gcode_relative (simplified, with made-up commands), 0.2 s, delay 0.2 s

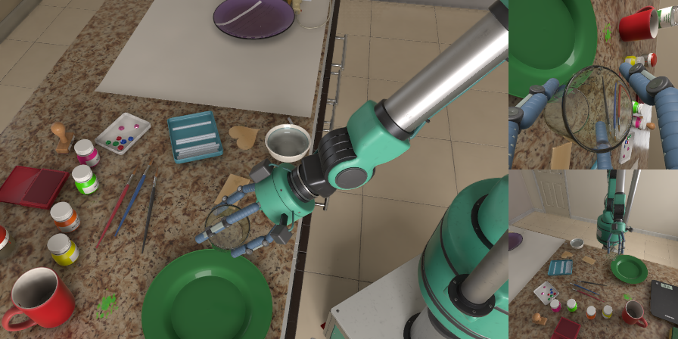R 296 611 133, 31 69 -65, -24 72 65, 93. Camera -124 759 864, 55 -31 -77, -50 -86 -2

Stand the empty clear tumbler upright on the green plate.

G91 G1 X-22.0 Y27.5 Z-13.4 A1.5 B6.7 C-3.6 S73.6
